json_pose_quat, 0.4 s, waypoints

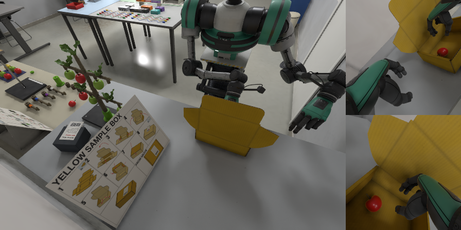R 496 158 881, 18 0 -98, 98 5 18, 38, tips 14 20 125, 25 73 127, 6 73 127, -10 41 63, -22 40 56. L 425 415 928, 20 -8 -98, -91 37 -21, 47, tips 15 -16 124, 24 -78 125, 6 -78 125, -9 -40 66, -21 -39 60. Base. Camera 1004 174 1497, -57 -34 -75, -45 89 -6
{"right": {"position": [0.496, 0.158, 0.881], "rotation": [0.064, 0.688, 0.721, 0.062], "gripper": 0.038, "thumb": [0.014, 0.020, 0.125], "index": [0.025, 0.073, 0.127], "middle": [0.006, 0.073, 0.127], "ring": [-0.010, 0.041, 0.063], "little": [-0.022, 0.040, 0.056]}, "left": {"position": [0.425, 0.415, 0.928], "rotation": [0.059, -0.555, 0.825, -0.089], "gripper": 0.047, "thumb": [0.015, -0.016, 0.124], "index": [0.024, -0.078, 0.125], "middle": [0.006, -0.078, 0.125], "ring": [-0.009, -0.040, 0.066], "little": [-0.021, -0.039, 0.060]}, "base": [0.000, 0.000, 0.000]}

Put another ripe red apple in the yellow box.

{"right": {"position": [0.486, 0.028, 0.939], "rotation": [0.090, 0.739, 0.643, 0.179], "gripper": 0.057, "thumb": [0.015, 0.011, 0.125], "index": [0.024, 0.082, 0.125], "middle": [0.006, 0.083, 0.126], "ring": [-0.010, 0.040, 0.066], "little": [-0.021, 0.039, 0.059]}}
